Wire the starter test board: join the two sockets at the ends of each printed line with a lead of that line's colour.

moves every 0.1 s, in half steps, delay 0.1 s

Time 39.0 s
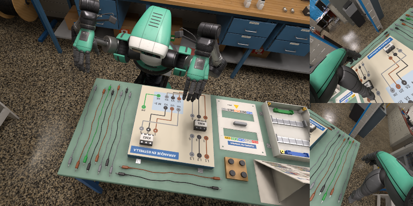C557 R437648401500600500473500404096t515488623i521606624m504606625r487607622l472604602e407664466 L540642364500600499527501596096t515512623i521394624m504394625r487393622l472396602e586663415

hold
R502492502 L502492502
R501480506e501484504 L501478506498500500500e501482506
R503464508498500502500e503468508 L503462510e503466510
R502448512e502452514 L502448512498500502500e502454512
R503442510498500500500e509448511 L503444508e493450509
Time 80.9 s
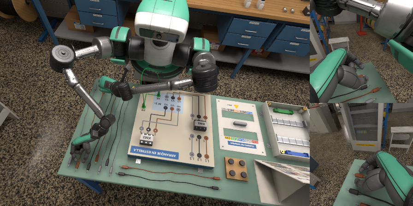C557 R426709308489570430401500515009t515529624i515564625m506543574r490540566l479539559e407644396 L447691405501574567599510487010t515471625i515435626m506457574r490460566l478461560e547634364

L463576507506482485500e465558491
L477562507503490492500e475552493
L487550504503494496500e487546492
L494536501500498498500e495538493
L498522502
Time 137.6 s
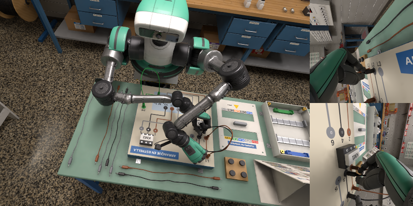C557 R566696338522571433595500531000t515537624i516559625m506543574r490540566l479539560e451670372 L559698311566571525463502593000t508460624i516446626m506455563r490458556l478458551e581626365

Rt500504500i500496500
Rt500501500i500496500
Rt500503499i500498499
Rt501512496i502489496m500500498r500500498l500500498
Rt502520492i503482492m500500497r500500497
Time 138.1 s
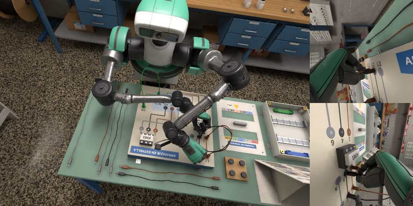C557 R566696338522571433595500531000t515539625i516557625m506543574r490540566l479539560e450670372 L559698311566571525463502593000t508460624i516446626m506455563r490458556l478458551e581626365

Rt503523491i504479491m500500497l501500497
Rm500500497r500500497
Rm500500497r500500497l501501497
Rm500500497
Rm500500497r500500497l500500498
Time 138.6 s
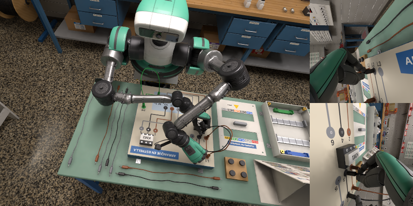C557 R566696338522571433595500531000t515541624i516556625m506544569r490540561l479540555e450670372 L559698311566571525463502593000t508460624i516446626m506455563r490458556l478458551e581626365

Rm500500497l500500498
Rm500500497r500500497l500500498
R503506496
R503510496m500500497r499501498l500501498
R503514496
R501518494
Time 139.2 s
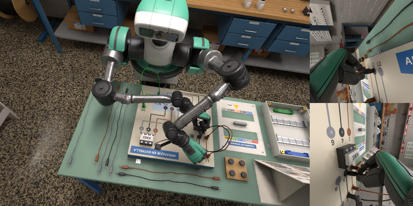C557 R566696338522570433595500531000t514542624i516556625m506544564r490541557l479541552e450670372 L559698311566571525463502593000t508460624i516446626m506455563r490458556l478458551e581626365

Rm500501498r500501499l500501499
hold
hold
Rr500502499
R499518494
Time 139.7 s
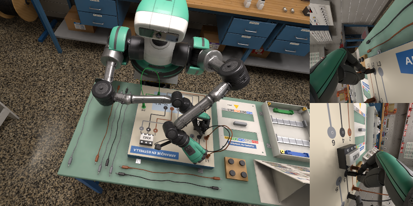C557 R566696338523570433595499531000t512542624i516556625m506545562r490542556l478542551e450671372 L559698311566571525463502593000t508460624i516446626m506455563r490458556l478458551e581626365

R497524492
R495528489
R493530489
R493532489
R497528490
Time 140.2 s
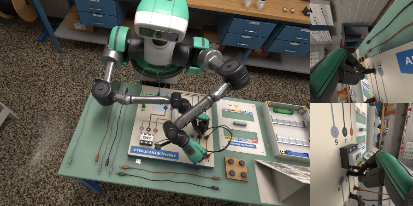C557 R566698338524570432595498532000t510542624i516557625m506545562r490543556l478542551e449672373 L559698311566571525463502593000t508460624i516446626m506455563r490458556l478458551e581626365

hold
hold
hold
hold
R501514494 L508512501
R504504497t507515494i503483493m500500502r500499502l500499501 L506498497t508483493i504520491m500500501r500500501l500501501
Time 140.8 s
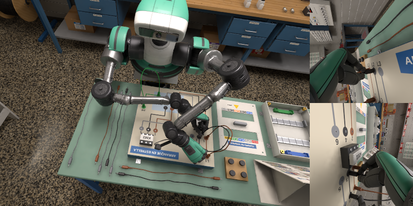C557 R566698338524570432595498532000t510542624i516557625m506545562r490543556l478542551e449672373 L559698311566571525463502593000t508460624i516446626m506455563r490458556l478458551e582626365

R504496501t506501498i501495497m500497504r500496503l501498503e504484497 L495480491t507497498i501505497m500501506r500501506l500500503
R499486506t504490500i499506500m500499509r500498508l501498507 L479454489t506508500i499491499m500502510r500502505l501503506
R491464519t504489501i499509501m500499509r500499505l501498507 L458408484t504509500i498486501m500501509r500502508l501502507
R486436532t502489501i498510501r500500504 L442372484498498502500i498486501
R482404542t501495500i500504500r500500502 L447362491493492507500t500505500i499494500m500500502r500500504l500500503e461456523
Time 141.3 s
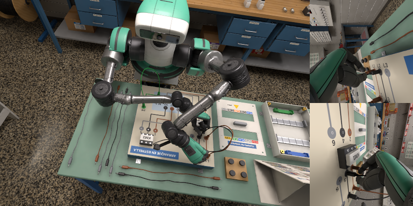C557 R565693340522571433595500531006t515532624i515562625m507543572r490541563l479539558e449667372 L555685308565571526463500593005t515468624i515439625m506457573r490460563l479461557e577621367

R480382542497498504500t500499500i500501500m500500502r500500502l500500501 L464368497488484517500t500501500i500498500
R480362532490494511500r500500502e502412502 L481376508480474528500
R475358519483490522500r500500502 L489386521473462539500
R452370498473484539500 L488400541470454542500
R420396479465476552500 L484418556472448543500
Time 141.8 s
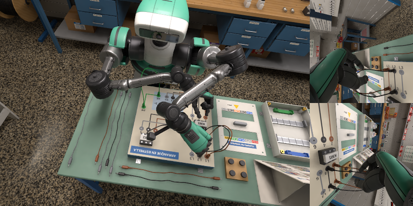C557 R559661347518567428593513535010t515529624i515565625m507543574r490540566l479539559e448646373 L546653310541588525443503582010t515471624i515436625m506457574r490460566l478461559e578611375

R392438463462472559500 L482444562477448537500
R377478457463470564500 L482466562481452534500e528476534
R375508455467468568500 L482484562486452530500e523474537
R379520456470466571500 L483490564488450529500e522476535
R385526456474464573500 L483496568488444527500e524482531
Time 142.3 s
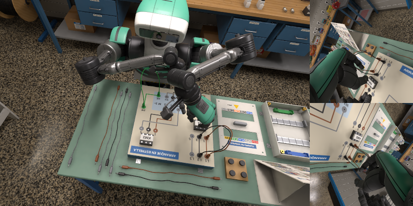C557 R531650338508548413559568543010t515529624i515565625m507543574r490540566l479539559e437637379 L540642326501599517414492550010t515471624i515436625m506457574r490460566l478461559e585605384

R388532459480464574500 L478500574488438529500e528486532
R391534457486464575500 L470502577490430527500e520486531
R391536457490464575500 L463502578495424526500e513488526
R393538455496464574500 L458504575499420522500e511498510
R393542455502466575500 L454504573502418518500e511508493
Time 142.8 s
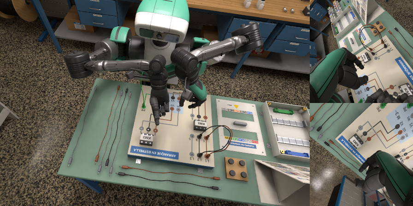C557 R503657328510540409491591539010t515529624i515565625m507543574r490540566l479539559e426635384 L532641345472596499404472497010t515471624i515436625m506457574r490460566l478461559e590602391

R397548452506466575500 L451504568504418515500e504512484
R400554448512466576500 L449504564506418513500e498512482
R405566443518468575500 L445504561511418508500e491512479
R411578438524472574500 L441502561514418504500e483510478
R428598434531476573500 L440502559516420500500e477510475
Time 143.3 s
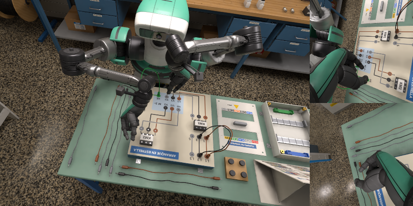C557 R478671316506555417428560535010t515529624i515565625m507543574r490540566l479539559e423636386 L520641361469593480434464435010t515471624i515436625m506457574r490460566l478461559e588604387

R445614432533478569500 L438504554519422496500e475512473
R462624436534482561500 L437504552521422493500e469508476
R475626448531486553500 L435504550523422491500e466506479
R484606468522492535500 L433506552526422487500e465510477
R492580483510496517500 L431508551528424484500e464508481
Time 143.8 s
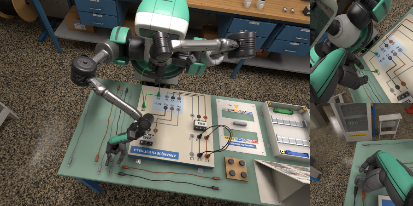C557 R466699302484575435405505530010t515529624i515565625m507543574r490541566l479539559e437645377 L505642375488597480491479403010t515471624i515436625m506457574r490460566l478461559e580605382

R495552493503498506500 L429516551531424482500
R498532498 L429522551533426478500e468508484
R500518500 L431536549538428475500e468514480
R500510498 L433548546540432473500
L440566538540432471500e476518481
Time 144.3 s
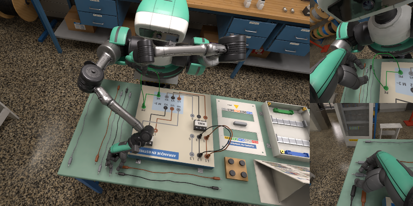C557 R465709300481575437404500529010t515529624i515565625m507543574r490540566l479539559e439649375 L489647389512599509551502414010t515471624i515436625m506457574r490460566l478461559e571607379

L447582533540434469500e484532468
L460602527543436465500
L472618516545440466500
L483634510542448469500
L491646507536456474500
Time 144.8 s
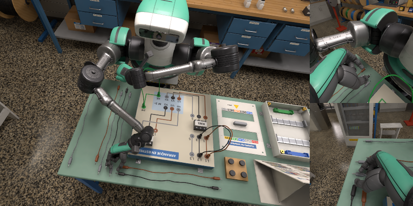C557 R465710300481575437404500529010t515529624i515565625m507543574r490540566l479539559e438649375 L478669398522581554589505455010t515471624i515436625m506457574r490460566l478461559e568617370

L495654507522472483500
L497650508509486491500
R500500502 L497620508
L499580506
L500550502e498538484
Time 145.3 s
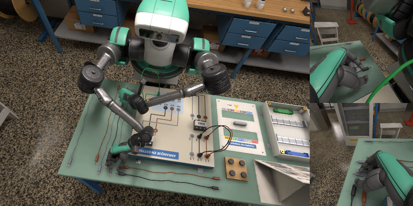C557 R465710300481576437404500529010t515529624i515565625m507543574r490540566l479539559e438649375 L477703400521570568596500471010t515471624i515436625m506457574r490460566l478461559e562632361

L502536502e502534486
L500520500
hold
hold
hold
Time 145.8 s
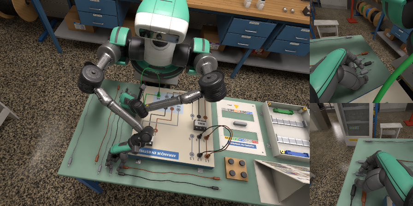C557 R465710300481575437404500529010t515529624i515565625m507543574r490540566l479539559e438649375 L477709400520571568596500471010t515471624i515436625m506457574r490460566l478461559e562636359

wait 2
R500498502
hold
R499496504
R500498502
hold
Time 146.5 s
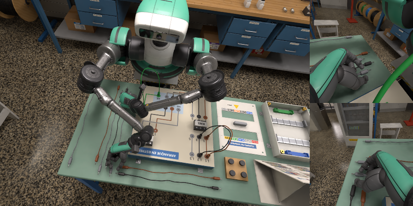C557 R465710301481575437404500529010t515529624i515565625m507543574r490540566l479539559e438649375 L477709400520571568596500471010t515471624i515436625m506457574r490460566l478461559e562636359

hold
R486510500500498500500 L492510511
R476520499 L485520520500500498500
R476526499 L483526520
R486524500 L488524511
R494520499 L497520506
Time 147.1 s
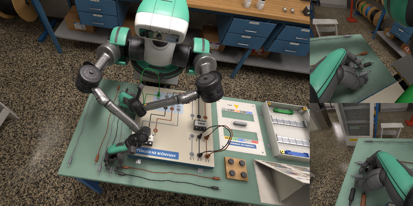C557 R461713300482575437404500528009t515529624i515565625m507543574r490540566l479539559e436650376 L474713403521570568596499471010t515471624i515436625m506457574r490460566l478461559e559638359

R498514500 L500516502
R500508500 L500510500
hold
hold
Ll501500500
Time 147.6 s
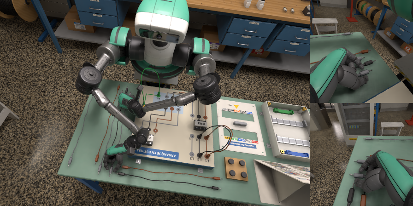C557 R460716300482575437404500528009t516529624i515565625m507543574r490540566l479539559e436652376 L474716403521571568596500471010t516471625i516436625m506457574r490460566l478461559e558640359

Rt499503500i500497500 Lt500497500i500502500
Rt499505500i500495500 Lt499494500i500505500
Rt499505500i500495500
Rt499506500i500495500 Lt499495500i500505500
Rt499505500i501495500 Lt499495500i500505500
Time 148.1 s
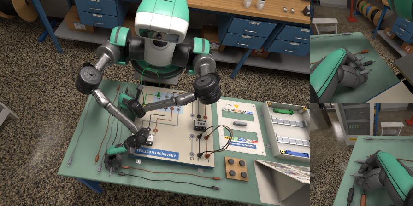C557 R461716300482575437404500528003t516533625i516560626m507543574r490540566l479539559e436652376 L474716403521571568596500471003t516466625i516440626m506457574r490460566l479461559e558640359

Rt499506500i501494500 Lt499494500i501506500
Rt499506498i501495498m500500499 Lt499493498i501507498
Rt500511496i502490496m500500497r500500497l500501498 Lt500486495i502514495m500500497r500500497l500500498
Rt500516494i502486494l501500497 Lt501480493i503519493
Rt500511496i502490496m500500497r500500497l501501497 Lm500500497l500500497
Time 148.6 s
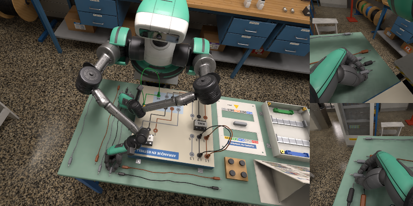C557 R460716300482575437404500528000t516535625i516558625m507543572r490541564l479539557e436652376 L474716403521571568596500471000t516464625i516442626m506457572r490460564l479461558e558640359

Rt499506498i500494498m500500497r500500497l501501498 Lm500500497r500500497
Ri501494498m500500497r500500497l500500498 Lm500500497l500500498
Rm500500497r500500497l500500498 Lm500500497r500500497l500499498
Rm500500497l500500498
L502500502m500500497r500500497l500499498
R500482500m500501498r499501499l500501499 L502484502
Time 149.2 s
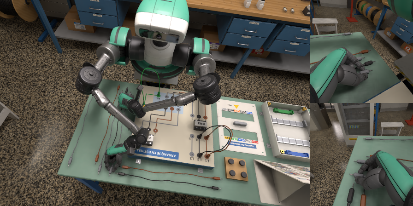C557 R460716300482575437404500528001t516535625i516558625m507544567r490540560l479540554e436652376 L474716403521571568596500471000t516464625i516443626m506456568r491460560l479460554e558640359

R500460500 L500460500
R496432497495500495500 L500428498t500486495i502514495m500500497r499499498l500499498
R495416495489502488500 L502404498500502500500t500490497i501510497
R489408490483506478500 L503376496497506504500t501489497i502511497m500499498r500498499
R488408486478508469500 L505356493491512509500t501487496i502513496r500498500
